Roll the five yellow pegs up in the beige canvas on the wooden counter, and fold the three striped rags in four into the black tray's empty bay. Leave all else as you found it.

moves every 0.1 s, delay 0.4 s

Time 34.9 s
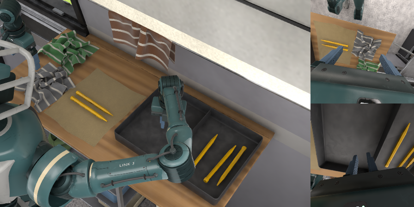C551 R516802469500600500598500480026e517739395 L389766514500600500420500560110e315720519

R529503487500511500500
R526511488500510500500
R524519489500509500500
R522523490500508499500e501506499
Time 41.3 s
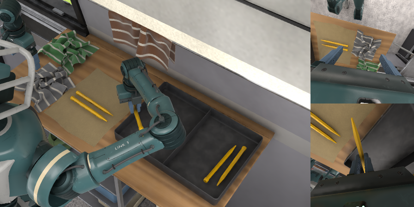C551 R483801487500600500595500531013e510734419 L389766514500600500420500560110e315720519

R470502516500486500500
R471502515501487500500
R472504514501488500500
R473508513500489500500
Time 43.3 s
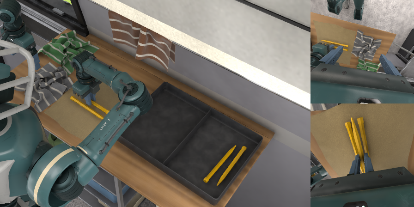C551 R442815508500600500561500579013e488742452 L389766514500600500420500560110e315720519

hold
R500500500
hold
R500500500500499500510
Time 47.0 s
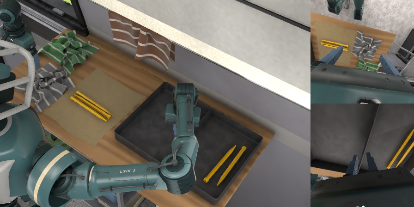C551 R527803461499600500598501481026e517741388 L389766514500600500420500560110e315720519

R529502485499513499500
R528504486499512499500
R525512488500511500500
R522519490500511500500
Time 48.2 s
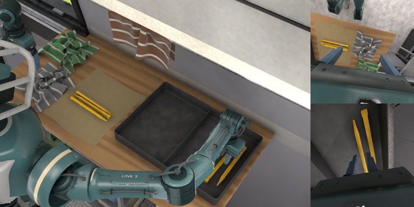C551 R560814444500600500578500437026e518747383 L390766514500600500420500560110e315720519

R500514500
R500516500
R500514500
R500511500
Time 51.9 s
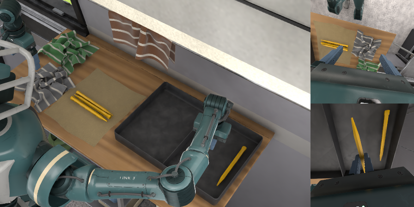C551 R546801450501600500591499458013e517743381 L389766514500600500420500560110e315720519

R463501522500485501500e500495517
R461500524500485501500e499493521
R460500525500485500500
R459500526500485500500
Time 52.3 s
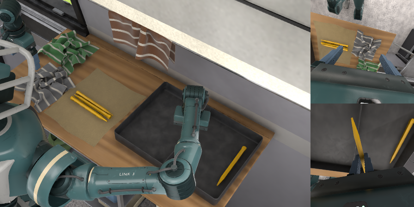C551 R530800458501600500598499479013e517741384 L389766514500600500420500560110e315720519

R458501527500485501500
R458501527501485501500
R458501527501485500500e493494533
R458501526500485500500e490492535
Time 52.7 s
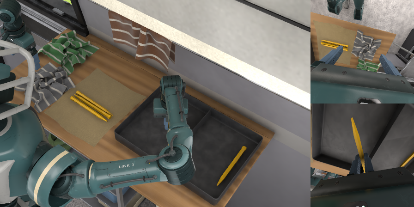C551 R515800467500600500600500499013e516738393 L389766514500600500420500560110e315720519

R459501526500485500500e489495535
R460501526500485501500e487498536
R460502525500485501500e486499534
R461502524501486500500e484499533
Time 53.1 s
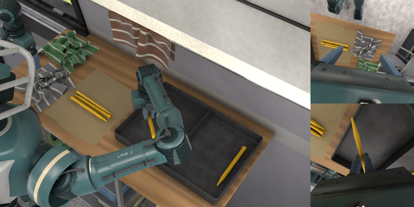C551 R495801481500600500597500525013e514736407 L390766514500600500420500560110e315720519

R463501523501487500500e483500531
R465502521500487500500e482501530
R467502519500487500500e482502528
R468502518501487500500e482502525
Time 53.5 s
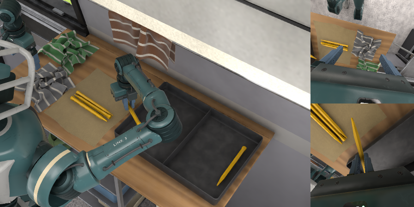C551 R479801490500600499590501544013e509735423 L389766514500600500420500560110e315720519

R470505516501488500500e482503523
R472508514500489501500
R474513513500491501500
R476519511500492500500
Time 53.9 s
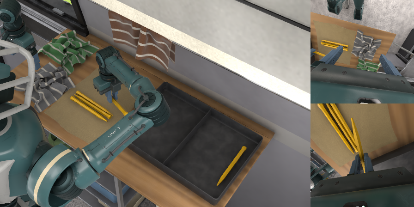C551 R462802501500600500578500563013e501735436 L389766514500600500420500560110e315720519

R477521509500492500500
R480519508501492500500
R488512505
hold
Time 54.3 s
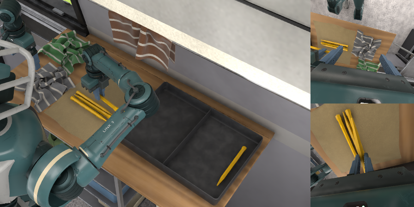C551 R450807507500600500567501574013e493738446 L389766514500600500420500560110e315720519

R501500500500500500500
R501499500
R500500500
R500502500
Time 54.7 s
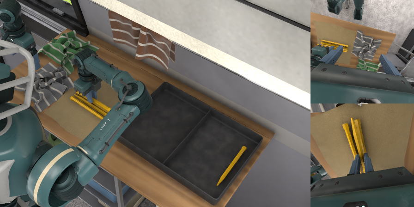C551 R443814510500600500560500580013e488743452 L389766514500600500420500560110e315720519

R500506500
R500509500
R500510500
R500509500
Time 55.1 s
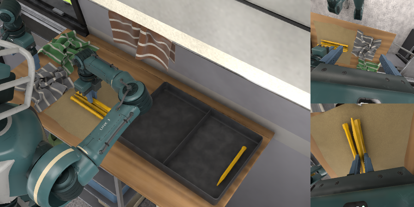C551 R443814510500600500560500580013e488743452 L389766514500600500420500560110e315720519

R500507500e499501501
R500504500e499497500
R500501500e500500500
hold
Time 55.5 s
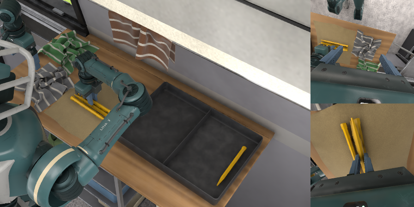C551 R443817510500600500560500580013e488745453 L389766514500600500420500560110e315720519

hold
R500500500500500500510
R500500500500500500508
hold
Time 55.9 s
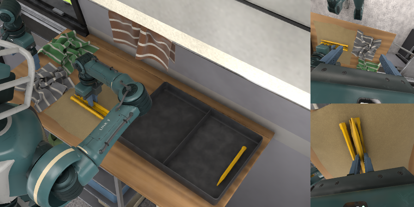C551 R443819510500600500560500580013e488745453 L389766514500600500420500560110e315720519

hold
hold
hold
R500487500500500500504
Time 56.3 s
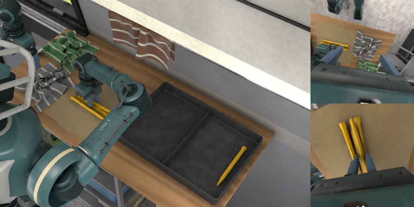C551 R443819510500600500560500580021e488745453 L389766514500600500420500560110e315720519

R501474499500501500505
R504474497500504500500
R509480495500507500500e506486491
R517484492500509500500e510485487
R526485489500511500500
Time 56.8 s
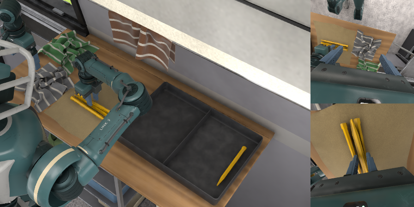C551 R443815510500600500560500580026e488744453 L390766514500600500420500560110e315720519

R533487486500513500500
R537490484500514500500
R538494483499514500500
R537498482499513500500
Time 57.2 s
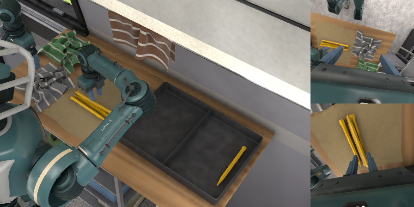C551 R449806507500600500569500572026e491738448 L389766514500600500420500560110e315720519

R537500481500513500500e518497472
R538500480500513500500e517497470
R539499479500513500500e516499470
R540500479499513500500
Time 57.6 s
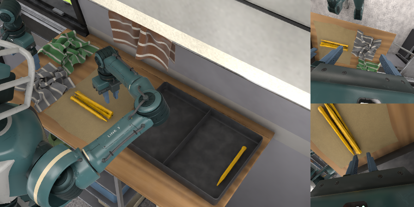C551 R462803501500600500581500558026e500736437 L389766514500600500420500560110e315720519

R541500478499513500500
R543501476500513500500
R543500476500513499500e511503466
R544500476500513499500e508501469
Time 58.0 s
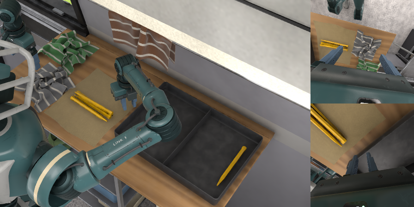C551 R479802492500600500591500541026e508735424 L389766514500600500420500560110e315720519

R544500476500513500500e507504469
R544500475499514500500e505504472
R544500475499514500500
R543500476500513499500
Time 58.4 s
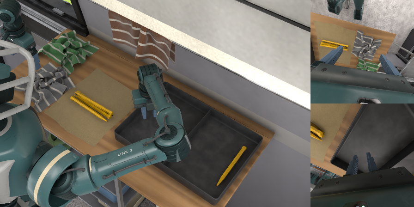C551 R500802481500600500598500520026e514737409 L390766514500600500420500560110e315720519

R542501475500513499500
R541500476500513500500
R540500478500513500500e500502485
R539500479499513500500
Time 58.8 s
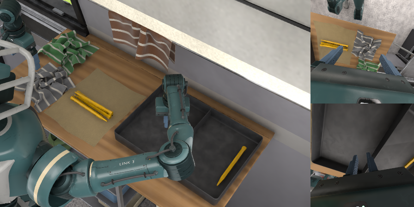C551 R519802470499600500600501499026e516739397 L389766514500600500420500560110e315720519

R537499480499512499500
R535500480500512499500
R534500482500512500500
R532501484500512500500
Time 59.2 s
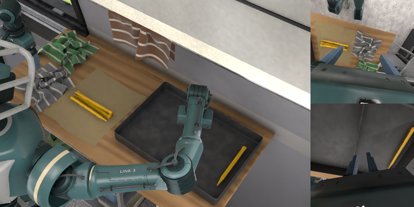C551 R535803461499600500598501482026e517741388 L390766514500600500420500560110e315720519

R530502486500511499500
R528504486500510499500
R525511488500510500500e501502506
R523518490500510500500
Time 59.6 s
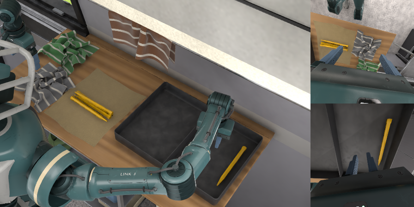C551 R552802451499600500592501462026e517743385 L389766514500600500420500560110e315720519

R521522491499509499500
R518522492500508499500
R511514495500505499500
hold
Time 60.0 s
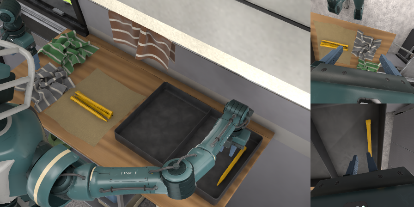C551 R564806446499600500585501447026e518745386 L389766514500600500420500560110e315720519

hold
R500499500500500500500
hold
hold
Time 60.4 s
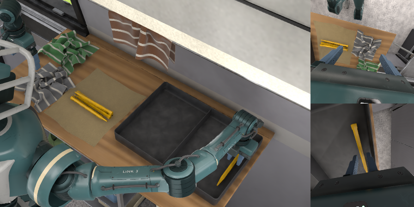C551 R570813443500600500580500440026e518748389 L390766514500600500420500560110e315720519

R500505501
R500510501500500500497
R500514500
R499515500
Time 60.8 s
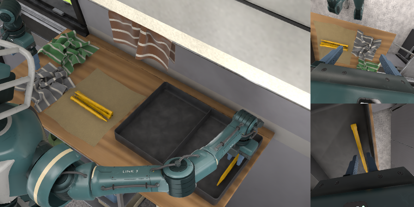C551 R570813443500600500580500439026e518748389 L389766514500600500420500560110e315720519

R499514500
R500511500
R500506500
hold
